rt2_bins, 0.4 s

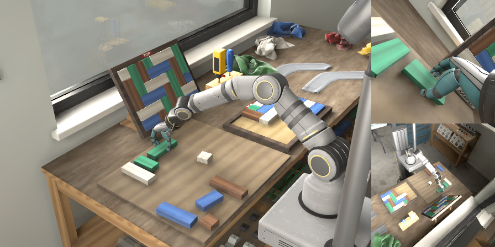R 662 53 33, 0 0 -100, 100 2 0, 47, tips 13 10 104, 18 69 106, 3 69 105. Base. Camera -294 1040 959, 55 -65 -52, -78 -63 -3

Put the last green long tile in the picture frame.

0 128 128 127 128 128 128 186 129 137 126 128 123 127 128 126 127 128 128 128
